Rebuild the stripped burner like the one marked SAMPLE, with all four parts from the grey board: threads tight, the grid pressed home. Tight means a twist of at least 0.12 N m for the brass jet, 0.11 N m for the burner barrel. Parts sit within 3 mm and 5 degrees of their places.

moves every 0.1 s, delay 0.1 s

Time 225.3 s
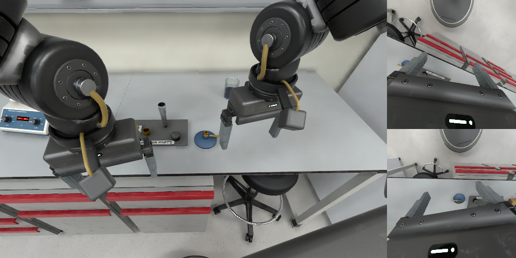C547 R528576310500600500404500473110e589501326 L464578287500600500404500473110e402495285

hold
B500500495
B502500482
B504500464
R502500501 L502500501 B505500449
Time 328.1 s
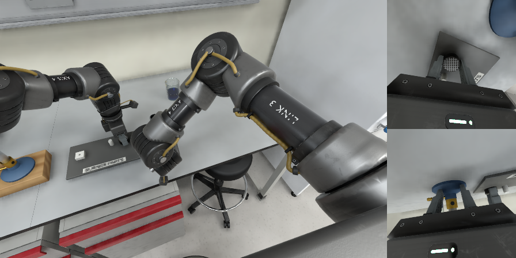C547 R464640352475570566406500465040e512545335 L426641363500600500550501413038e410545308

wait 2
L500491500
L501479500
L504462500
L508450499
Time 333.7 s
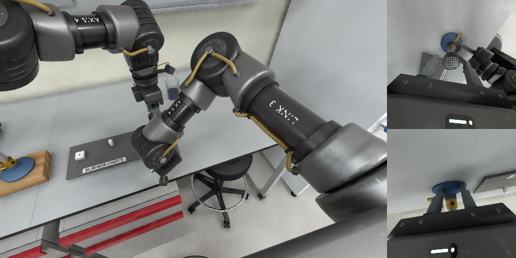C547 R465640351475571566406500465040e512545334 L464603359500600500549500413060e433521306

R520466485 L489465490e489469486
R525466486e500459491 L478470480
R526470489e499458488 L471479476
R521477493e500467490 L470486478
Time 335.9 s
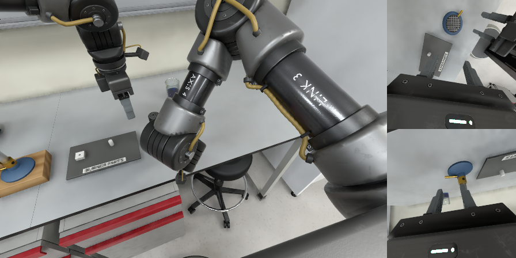C547 R480620343475571566406500465040e514522330 L449586347500600500549500413060e414505296

done
